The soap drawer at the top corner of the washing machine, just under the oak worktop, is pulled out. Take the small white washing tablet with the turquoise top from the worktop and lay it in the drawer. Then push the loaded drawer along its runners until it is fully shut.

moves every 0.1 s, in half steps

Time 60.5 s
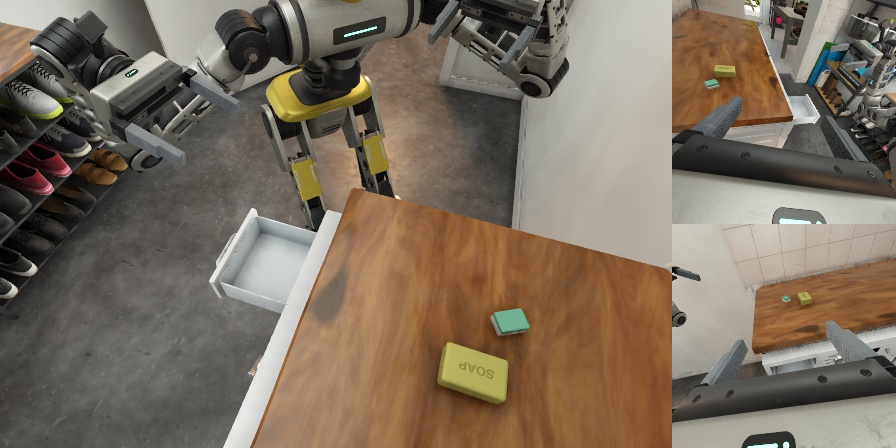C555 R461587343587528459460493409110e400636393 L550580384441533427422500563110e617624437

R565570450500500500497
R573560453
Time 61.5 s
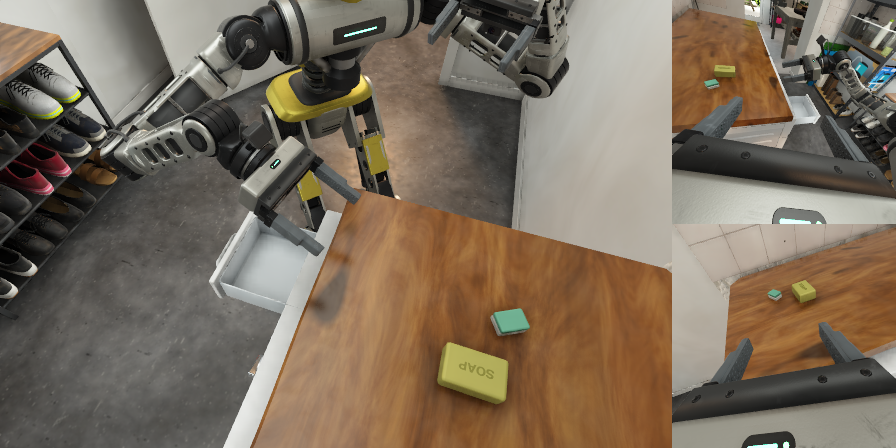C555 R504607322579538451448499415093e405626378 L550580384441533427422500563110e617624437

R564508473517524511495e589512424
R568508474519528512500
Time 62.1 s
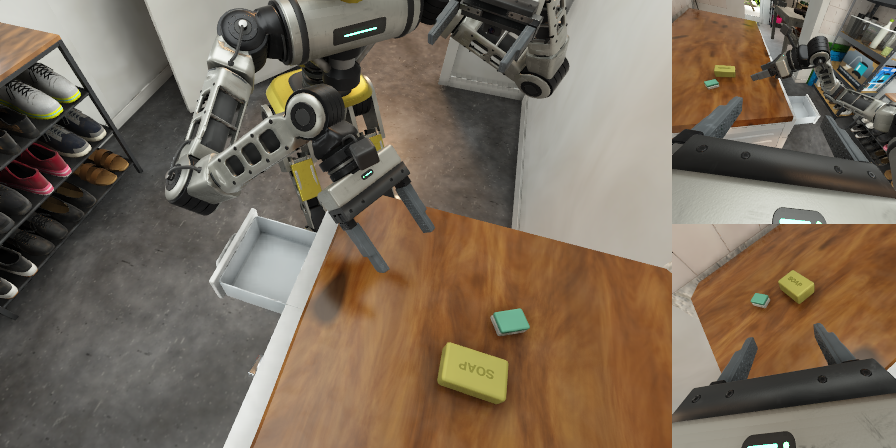C555 R527610314554560441423507436080e440625356 L550580383441533427422500563110e617624437

R571502480520528514496
R573504479520528514500
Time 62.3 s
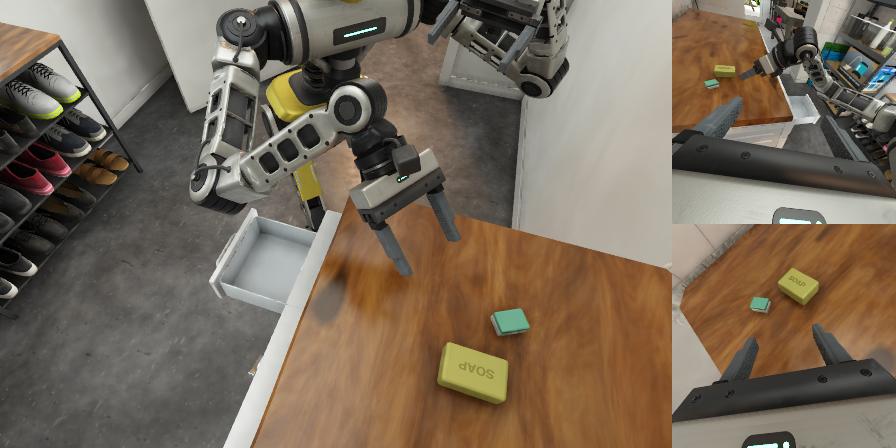C555 R533610312547566441418507443076e453620352 L550580384441533427422500563110e617624437

R573504479521530512496e598440488
R571506480521530512500e589424494
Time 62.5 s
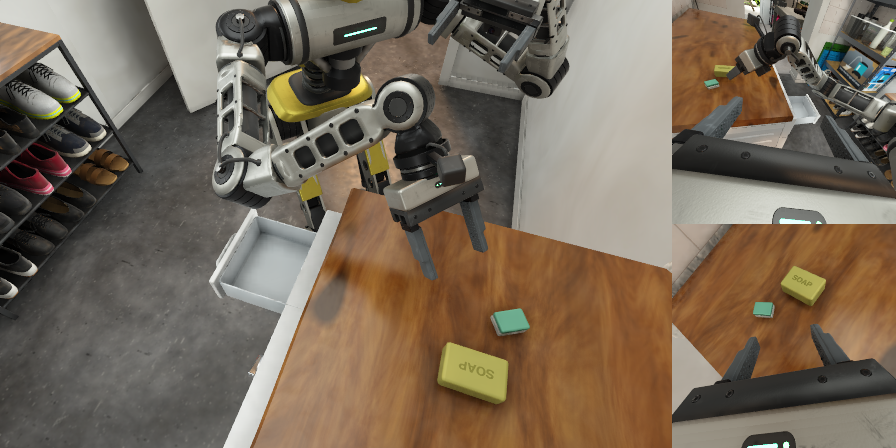C555 R543610309534574442410507456072e464614351 L550580383441533427422500563110e617624437

R569506478519528512500e589424504
R568512476519528512500e598428517
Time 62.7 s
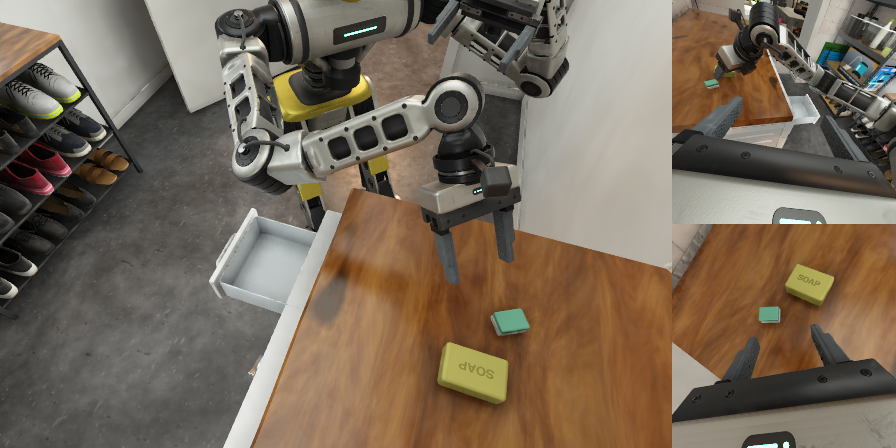C555 R551611307524580445406504466072e474605351 L550580384441533427422500563110e617624437

R562516476519526512500e596434527
R552518476518522508500
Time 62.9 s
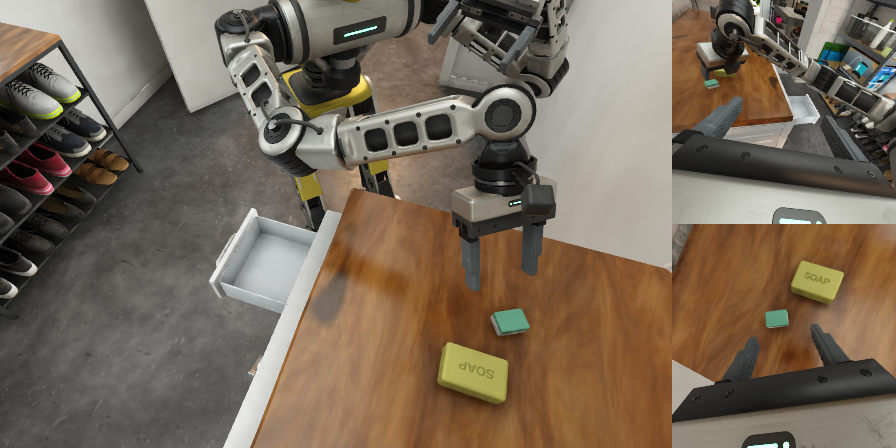C555 R558613304514585449403502476072e485598354 L550580383441533427422500563110e617624437

R539518481513518505500
R524520486509512504500
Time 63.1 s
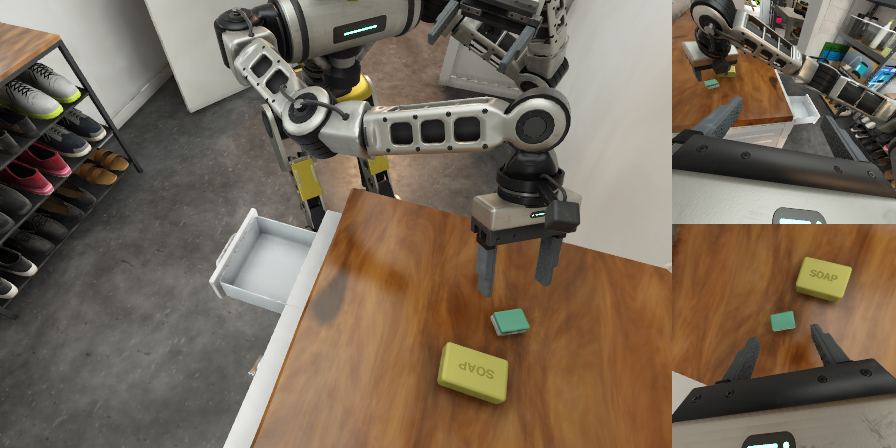C555 R561615303509587452402500483072e494593359 L550580383441533427422500563110e617624437

R512514491505506503500
hold
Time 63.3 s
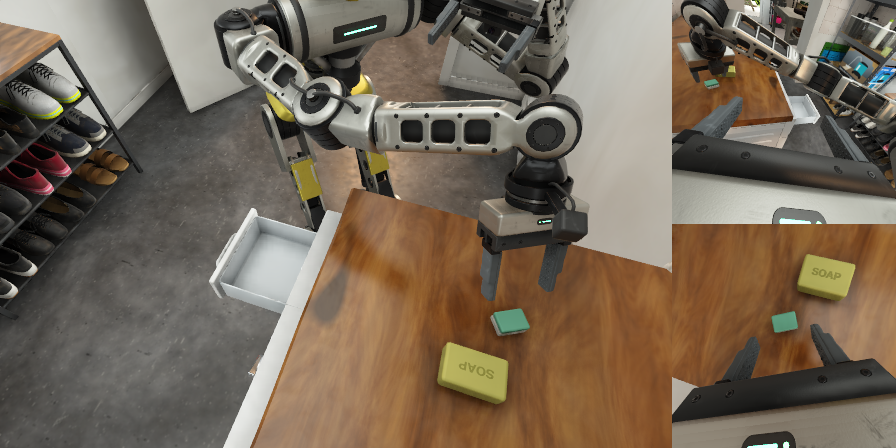C555 R562616302507588453401499484072e498591362 L550580384441533427422500563110e617624437

hold
hold
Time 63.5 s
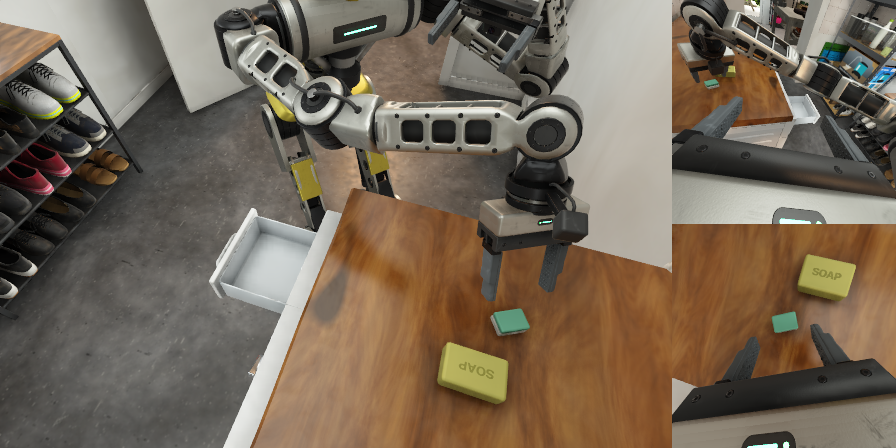C555 R562616302507588453401499484072e499591362 L550580384441533427422500563110e617624437

R501510494
R501522487
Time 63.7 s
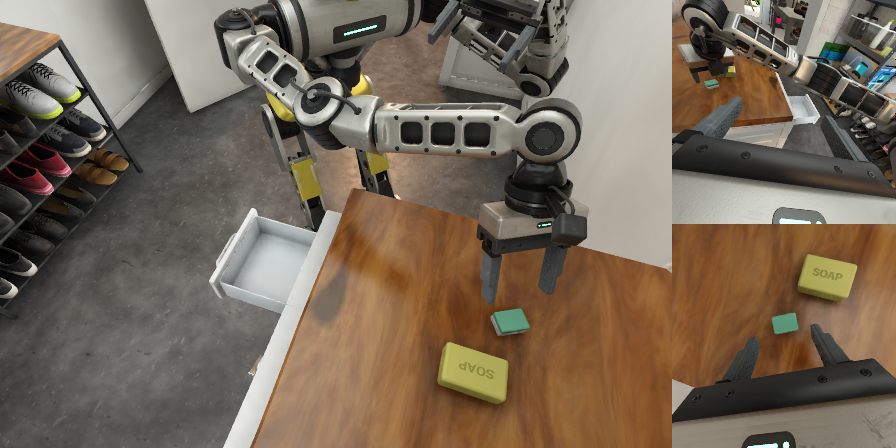C555 R562618301507588453401500484072e499591362 L550580384440533427422500563110e617624437

R502534483
R503540479
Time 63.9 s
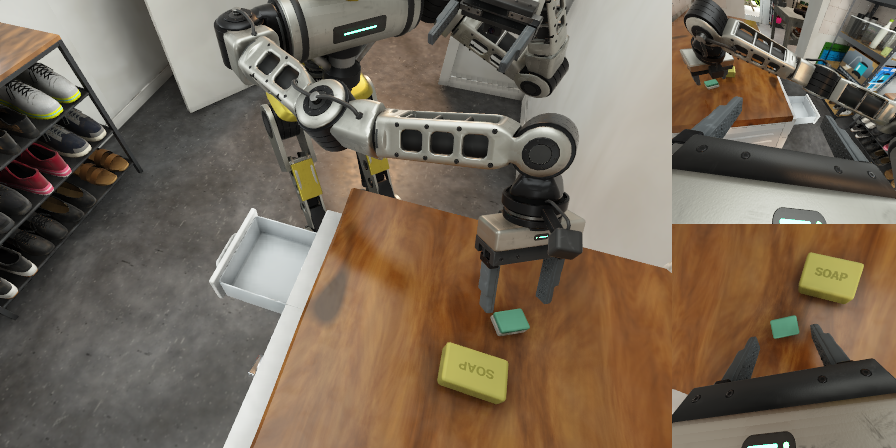C555 R562622299507588453401500484072e499592362 L550580384441533427422500563110e617624437

R504538481
R503530485
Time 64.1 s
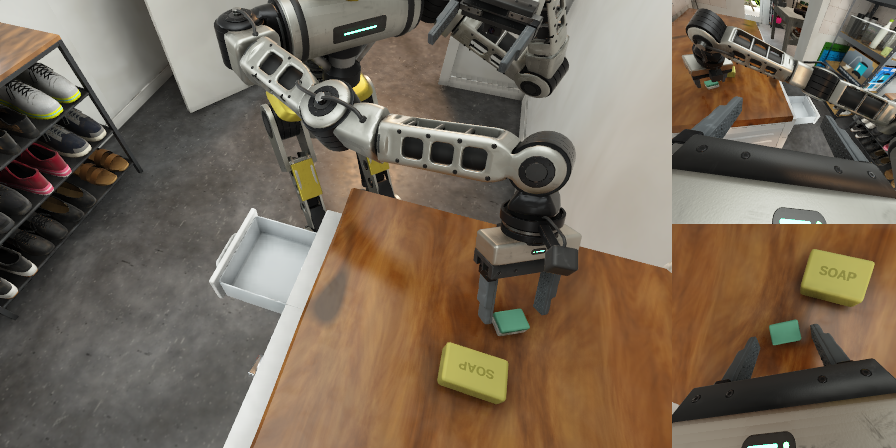C555 R563626297507588453401500484072e501593363 L550580384441533427422500563110e617624437

R502522489
R500514492
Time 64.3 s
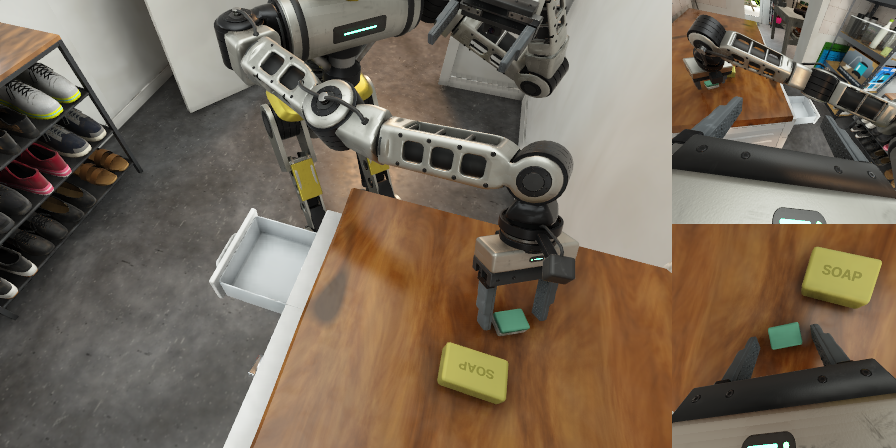C555 R563627296507588453401500484072e502594364 L550580384441533427422500563110e617624437

hold
R500502498
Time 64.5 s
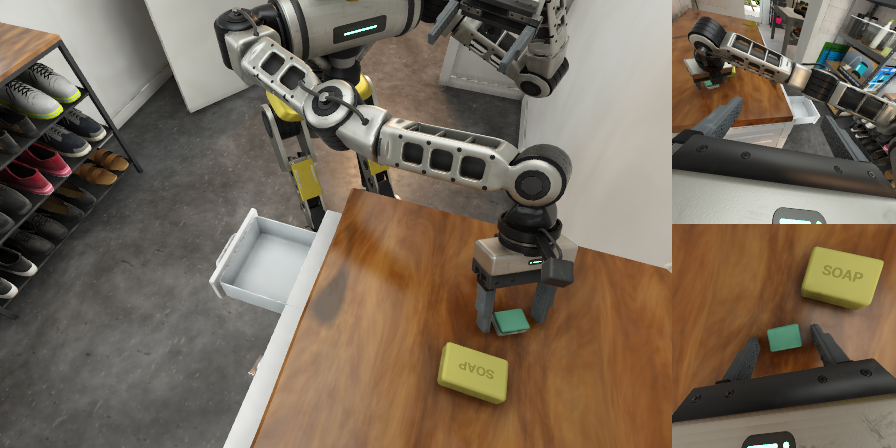C555 R563628296507588453401500484072e502594364 L550580384440533427422500563110e617624437

R502500500500502500464
hold
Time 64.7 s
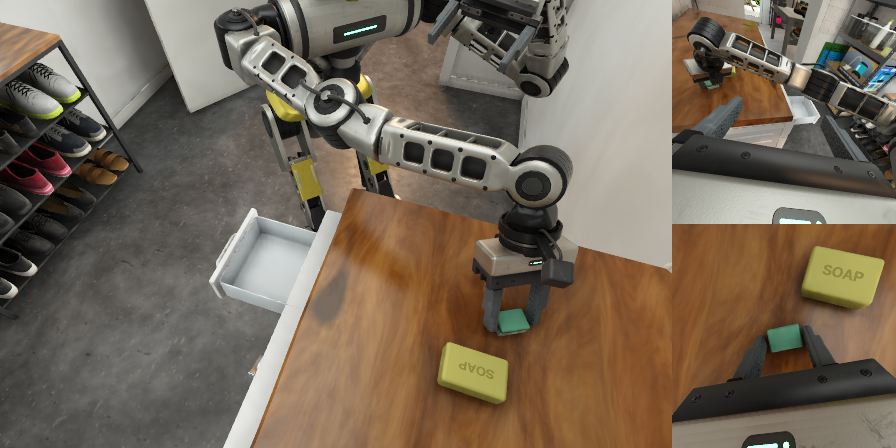C555 R563628296507588453401500485041e503593365 L550580384440533427422500563110e617624437

R500498500500500500500
hold
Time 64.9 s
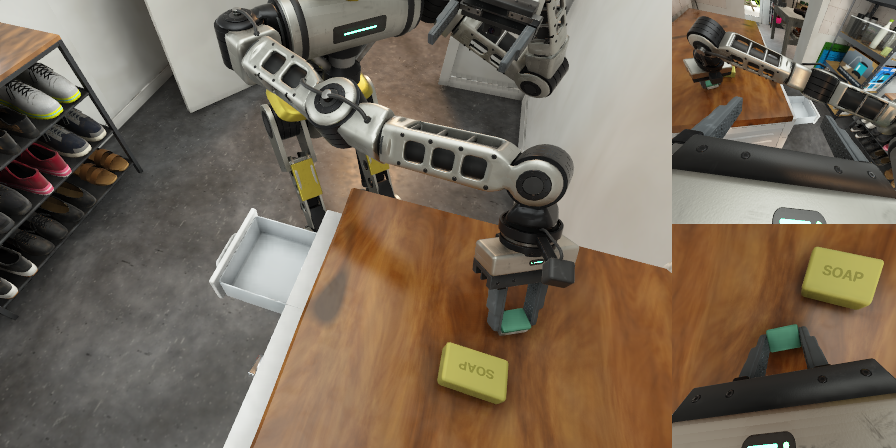C555 R563628296507588453401500485041e503593365 L550580384440533427422500563110e617624437

hold
R500500502500500500492
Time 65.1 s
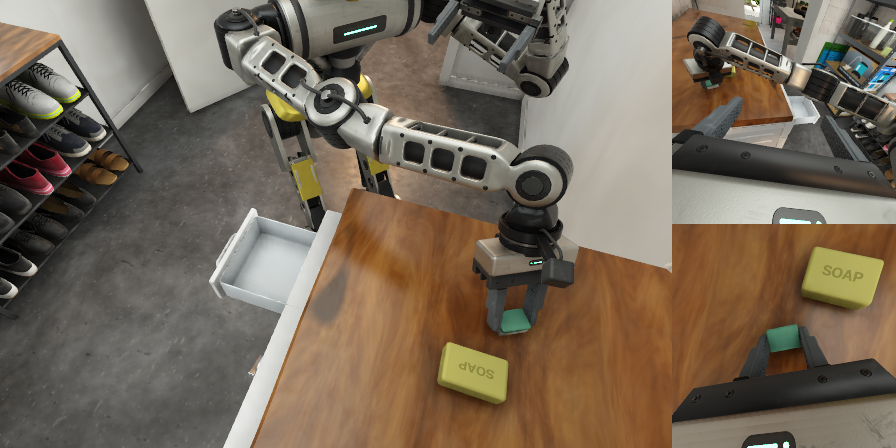C555 R563628296507588453401500485041e503593365 L550580384440533427422500563110e617624437

hold
hold
hold
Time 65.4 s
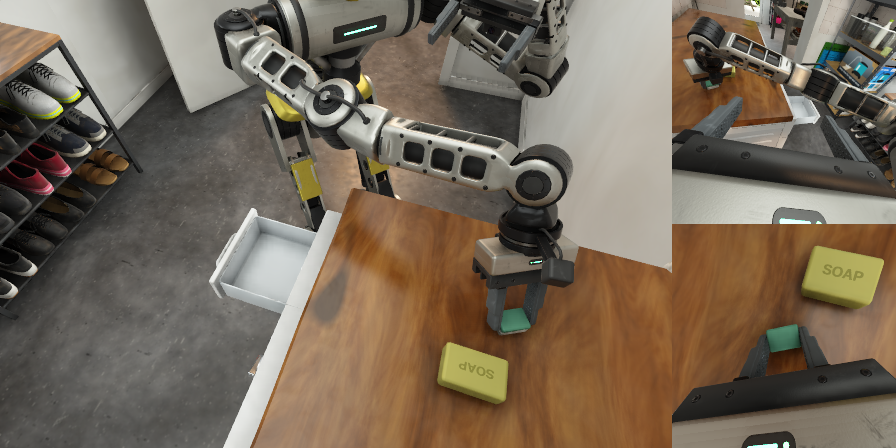C555 R563628296507588453401500485041e502593365 L550580384440533427422500563110e617624437

R500488500
R500474500
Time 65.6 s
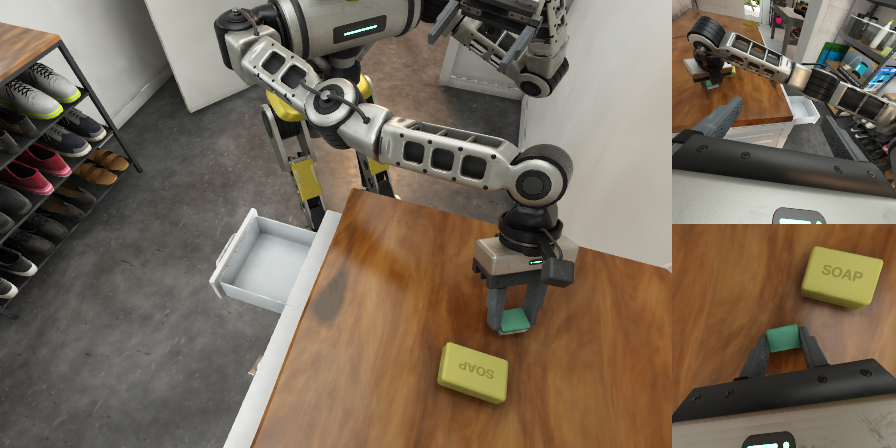C555 R563627296507588453401500485041e503593365 L550580383440533427422500563110e617624437

R497458503
R491452504
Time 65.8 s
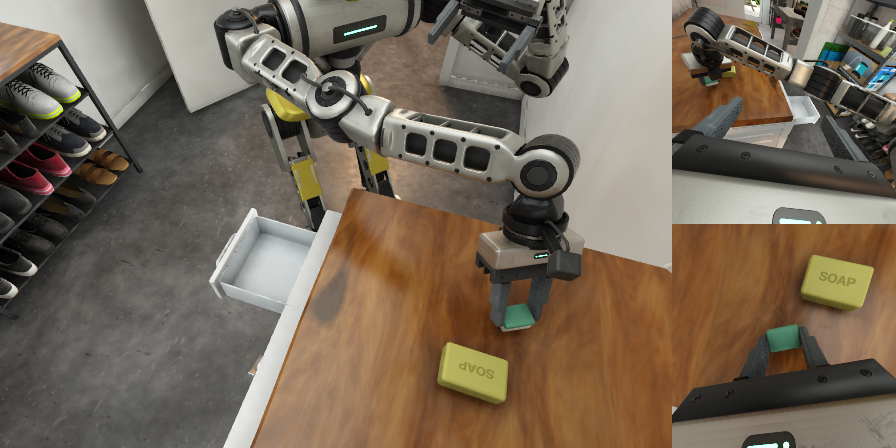C555 R563623296507588453401500485041e503590365 L550580384440533427422500563110e617624437

R487454505
R487466505
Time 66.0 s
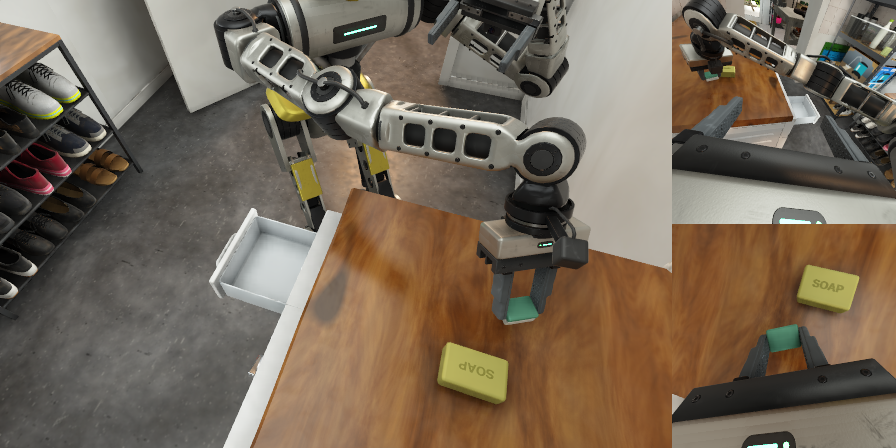C555 R561618297507588453401500484041e502588364 L550580384440533427422500563110e617624437

R492482502
hold
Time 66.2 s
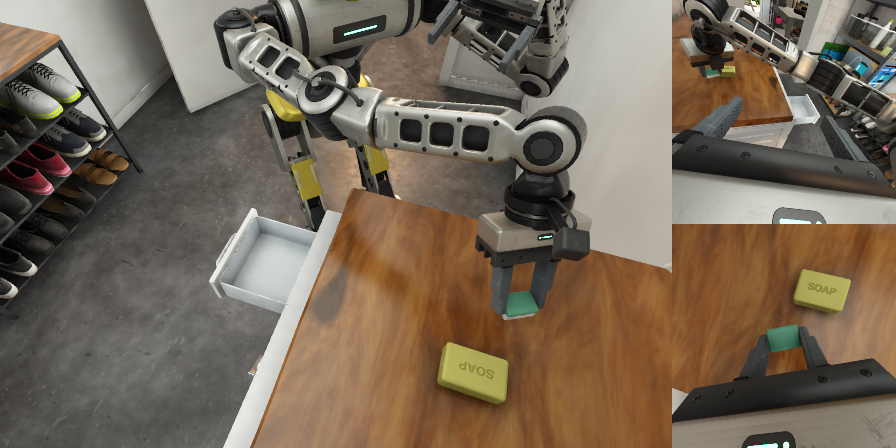C555 R560616297507588453401500485041e500588364 L550580384440533427422500563110e617624437

hold
hold
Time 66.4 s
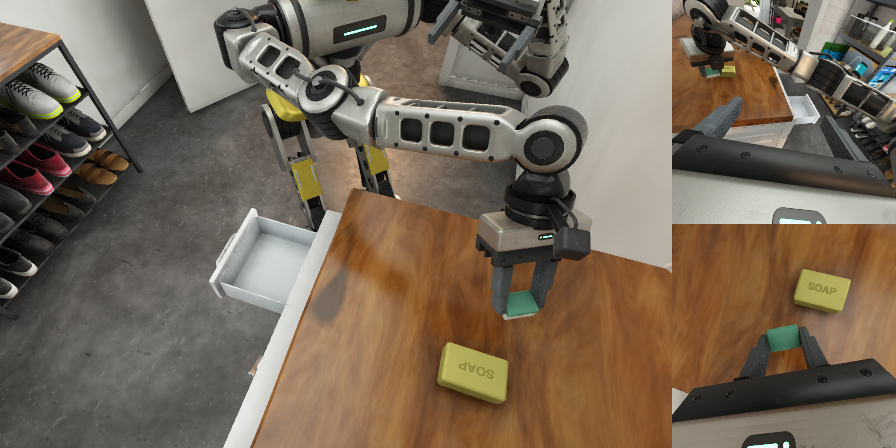C555 R560616297507588453401500485041e500588364 L550580384440533427422500563110e617624437

R487500507500496500500
R470500513500490500500
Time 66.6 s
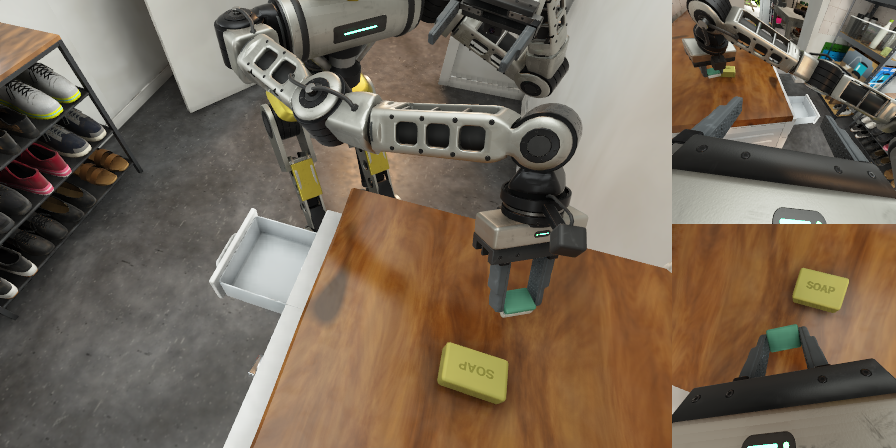C555 R558615298508588453402500482041e498589362 L550580384440533427422500563110e617624437

R449500520502484500500
R439498528502480500500
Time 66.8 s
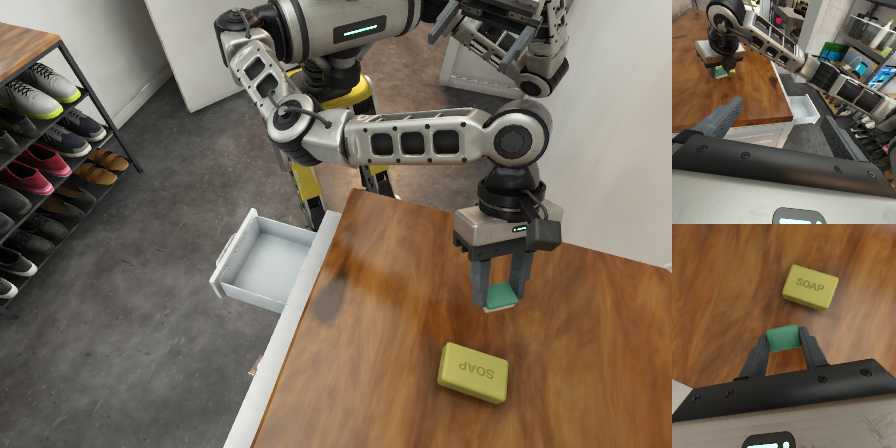C555 R553615300512588454403500476041e489594356 L550580384440533427422500563110e617624437

R429496533502478500500
R417496540502472500500
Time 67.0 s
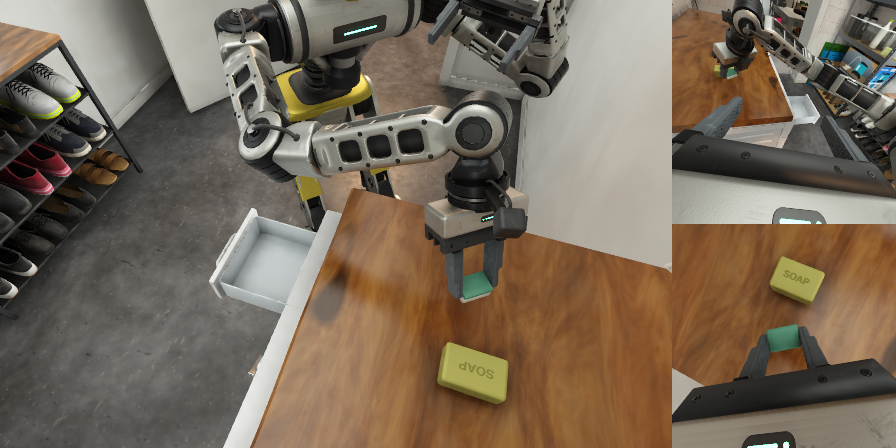C555 R545615304516588455406500467041e478598352 L550580384440533427422500563110e617624438

R405494544500468502500
R400492545500468502500
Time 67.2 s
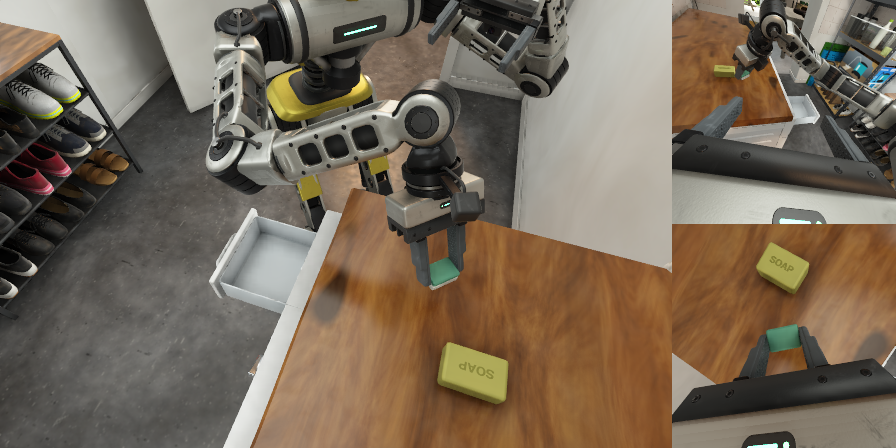C555 R534614309521588457410500456041e466602349 L550580384440533427422500563110e617624437

R402492545502468500500e385514498
R402492547502468500500e377498508
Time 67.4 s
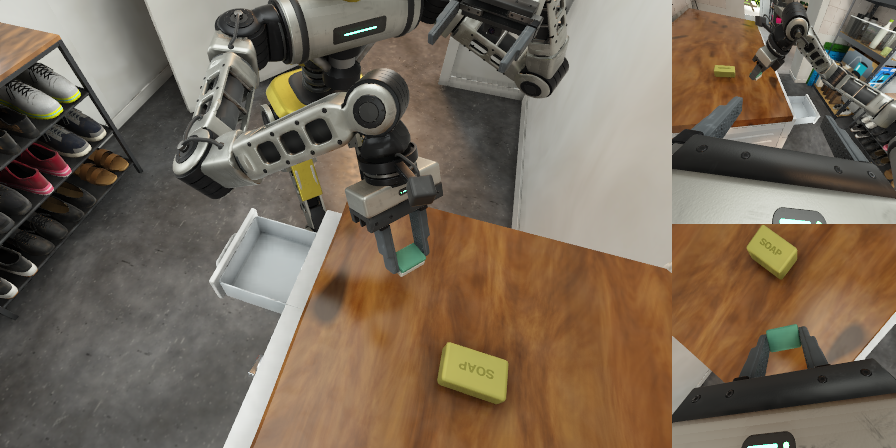C555 R526613312525588459415500448041e453604349 L550580384440533427422500563110e617624437

R400492547502468502500e377490518
R400494547502468502500
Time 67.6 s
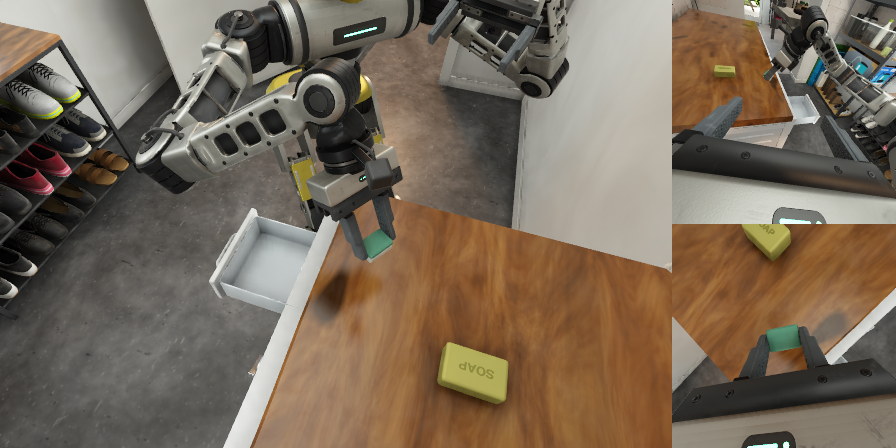C555 R512612319530588463423500436041e439603351 L550580384440533427422500563110e617624437

R402500547502468500500
R404506547502466500500
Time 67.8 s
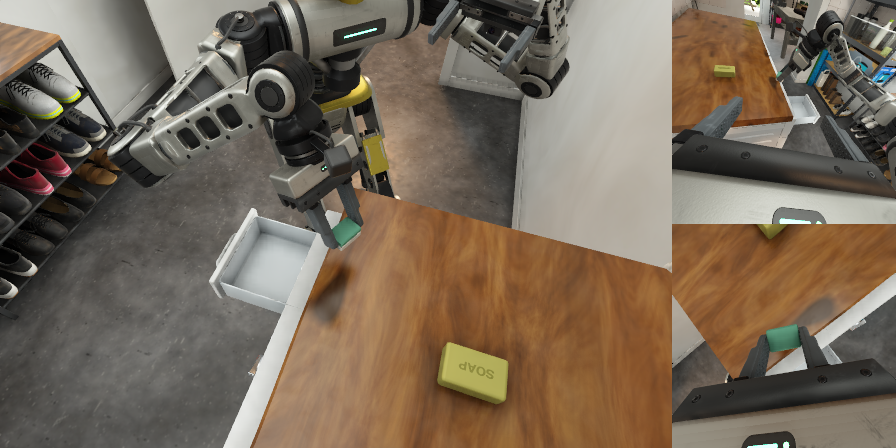C555 R502613324535588467431500427041e427604355 L550580383440533427422500563110e617624437

R405518544500466502500
R415538540500468502500
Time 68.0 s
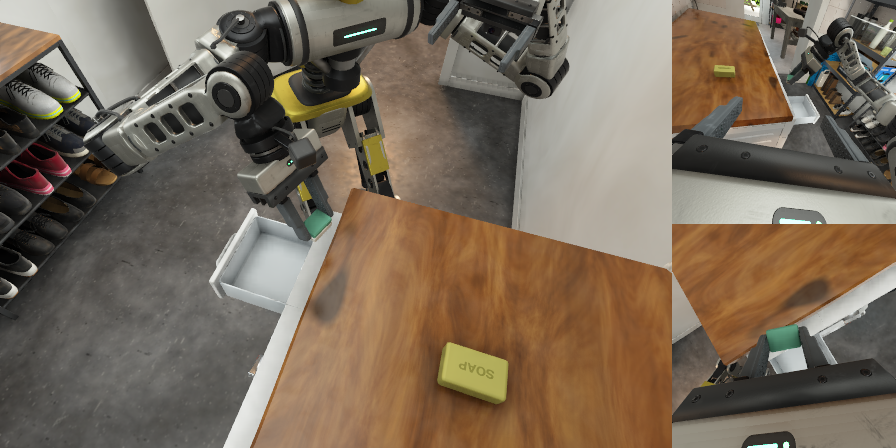C555 R492615328538588471441499419041e415605362 L550580384440533427422500563110e617624437

R428560535502468500500
R447580527502468500500
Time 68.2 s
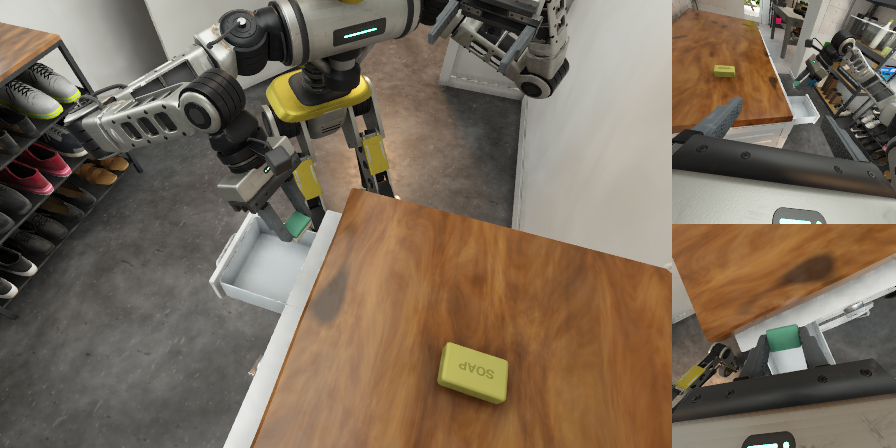C555 R484623332541588477451500413041e404605370 L550580384440533427422500563110e617624437

R465594518500470500500
R480604513500476500500
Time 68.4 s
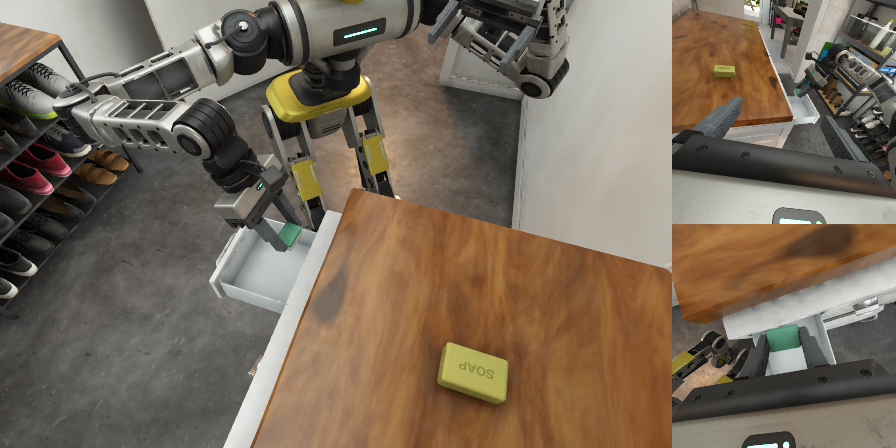C555 R481634334544588481461500408041e398603378 L550580384440533427422500563110e617624437

R488606509500482500500
R493606504500490500500
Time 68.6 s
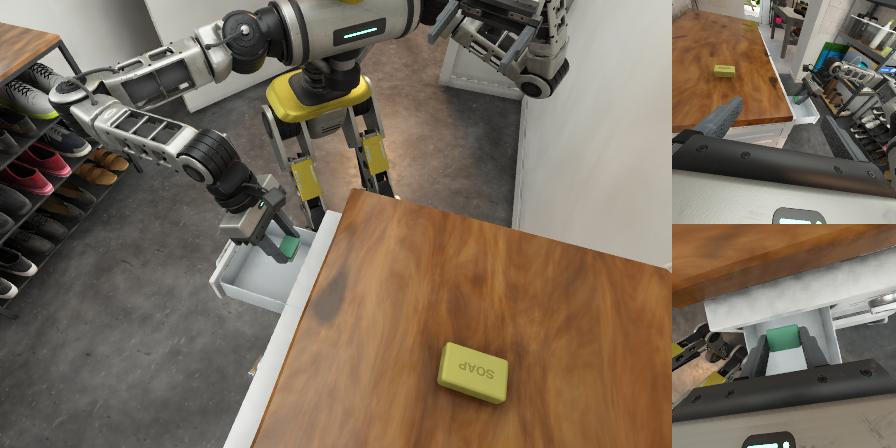C555 R480646335545588484467500406041e395603381 L550580384440533427422500563110e617624437

R496600501500496500500
R498586500
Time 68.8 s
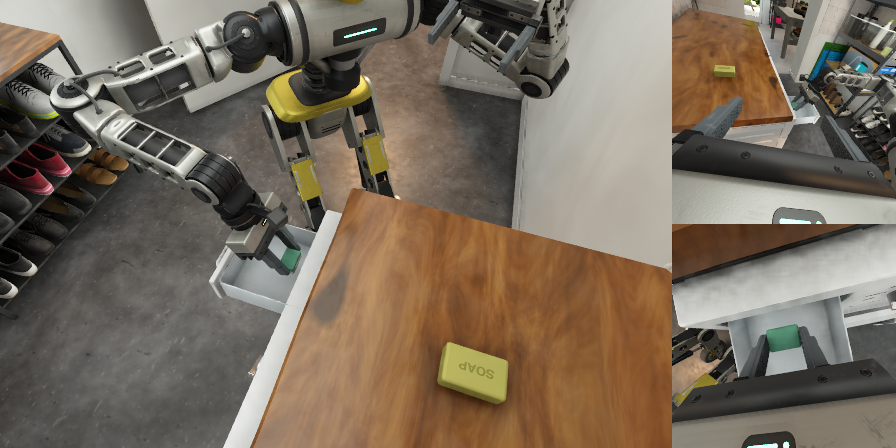C555 R480656335545588485468500405041e395604382 L550580384440533427422500563110e617624437

R500566500
R500546500
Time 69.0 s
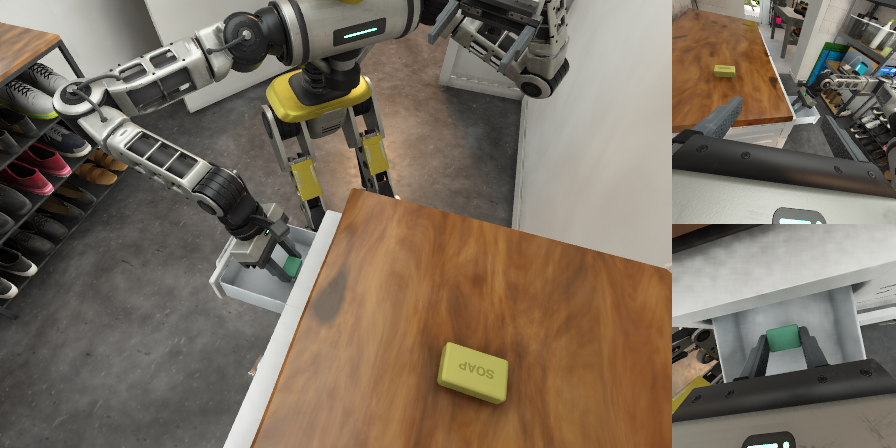C555 R480663335545588485468500405041e395605382 L550580384440533427422500563110e617624437

R500532500
R500518500
